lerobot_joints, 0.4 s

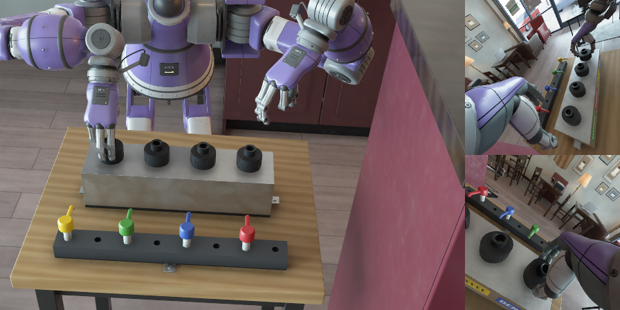R joints 140 50 -85 130 70 -93 84, 484 -134 953, 0 0 -100, 99 -12 0, 46, tips 11 15 124, 24 76 125, 6 76 125, -10 42 59. L joints 122 49 -41 93 95 -100 -6, 528 213 1077, 0 0 -100, -63 78 0, 71, tips 16 -3 125, 23 -90 126, 7 -90 126, -10 -40 66. Torso joints 284. Base. Camera 1550 -22 1789, -77 11 -63, 10 99 5
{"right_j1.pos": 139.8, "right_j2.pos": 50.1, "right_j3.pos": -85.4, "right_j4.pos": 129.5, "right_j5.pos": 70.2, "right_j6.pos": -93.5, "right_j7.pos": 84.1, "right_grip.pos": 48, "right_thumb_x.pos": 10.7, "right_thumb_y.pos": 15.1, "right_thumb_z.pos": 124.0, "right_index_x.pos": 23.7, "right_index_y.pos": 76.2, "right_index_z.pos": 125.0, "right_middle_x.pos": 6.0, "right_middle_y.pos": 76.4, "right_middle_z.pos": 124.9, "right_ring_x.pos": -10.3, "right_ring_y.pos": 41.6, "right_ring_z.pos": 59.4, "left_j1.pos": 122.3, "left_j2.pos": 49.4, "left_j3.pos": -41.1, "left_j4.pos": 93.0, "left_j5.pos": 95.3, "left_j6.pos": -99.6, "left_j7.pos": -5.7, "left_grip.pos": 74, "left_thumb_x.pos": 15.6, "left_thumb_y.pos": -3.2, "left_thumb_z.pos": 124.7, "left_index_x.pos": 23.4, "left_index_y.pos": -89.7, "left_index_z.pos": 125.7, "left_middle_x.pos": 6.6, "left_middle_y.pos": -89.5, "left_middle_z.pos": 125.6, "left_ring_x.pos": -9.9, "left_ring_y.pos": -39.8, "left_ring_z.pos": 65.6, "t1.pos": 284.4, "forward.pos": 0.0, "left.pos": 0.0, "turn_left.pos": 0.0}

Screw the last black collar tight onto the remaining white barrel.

{"right_j1.pos": 139.7, "right_j2.pos": 49.9, "right_j3.pos": -85.4, "right_j4.pos": 129.4, "right_j5.pos": 70.1, "right_j6.pos": -93.6, "right_j7.pos": 84.5, "right_grip.pos": 33, "right_thumb_x.pos": 12.3, "right_thumb_y.pos": 16.4, "right_thumb_z.pos": 124.0, "right_index_x.pos": 23.5, "right_index_y.pos": 75.4, "right_index_z.pos": 125.0, "right_middle_x.pos": 5.6, "right_middle_y.pos": 75.4, "right_middle_z.pos": 124.9, "right_ring_x.pos": -10.4, "right_ring_y.pos": 41.6, "right_ring_z.pos": 58.9, "left_j1.pos": 124.0, "left_j2.pos": 46.5, "left_j3.pos": -42.1, "left_j4.pos": 89.0, "left_j5.pos": 93.7, "left_j6.pos": -100.0, "left_j7.pos": -6.9, "left_grip.pos": 59, "left_thumb_x.pos": 14.6, "left_thumb_y.pos": -12.2, "left_thumb_z.pos": 124.7, "left_index_x.pos": 23.4, "left_index_y.pos": -80.7, "left_index_z.pos": 125.7, "left_middle_x.pos": 6.6, "left_middle_y.pos": -78.5, "left_middle_z.pos": 125.6, "left_ring_x.pos": -9.9, "left_ring_y.pos": -39.8, "left_ring_z.pos": 65.7, "t1.pos": 284.4, "forward.pos": -0.1, "left.pos": 0.0, "turn_left.pos": 0.0}
